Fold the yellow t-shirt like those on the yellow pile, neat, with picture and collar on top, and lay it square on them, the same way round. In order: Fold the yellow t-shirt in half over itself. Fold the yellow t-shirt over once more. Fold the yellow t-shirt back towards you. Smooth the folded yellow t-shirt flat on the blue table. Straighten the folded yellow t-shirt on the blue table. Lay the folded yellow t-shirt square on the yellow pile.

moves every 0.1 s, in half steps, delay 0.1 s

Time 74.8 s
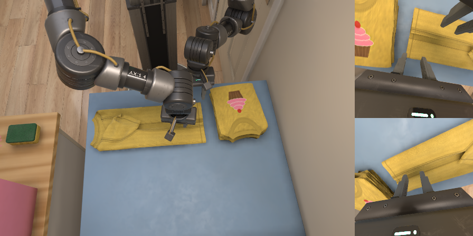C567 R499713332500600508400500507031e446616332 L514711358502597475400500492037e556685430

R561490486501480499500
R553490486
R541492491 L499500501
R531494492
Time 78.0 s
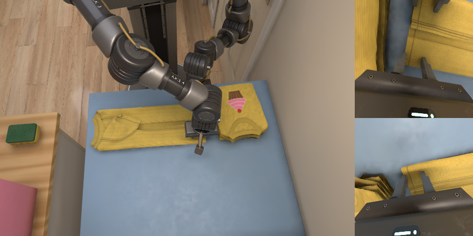C567 R516731328499600509400500492035e468633344 L514731358502597474400500492037e556701431

L499498501500500500509
L500500500
hold
hold
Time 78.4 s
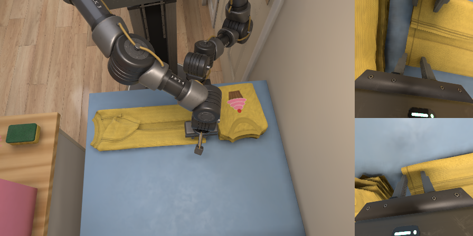C567 R516731328499600509400500492035e468633344 L513731358502596474400500492036e556701431

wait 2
R500504500 L500502500
R500506500 L499504499
R500508503 L499506499
R499508501 L500506497
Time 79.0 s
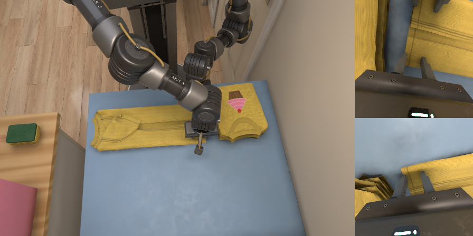C567 R516732328499600508400500492035e468633345 L513731358502597474400500492036e556701432

L501506499
R499506501500498500496 L501506499500500500495
hold
R499508501
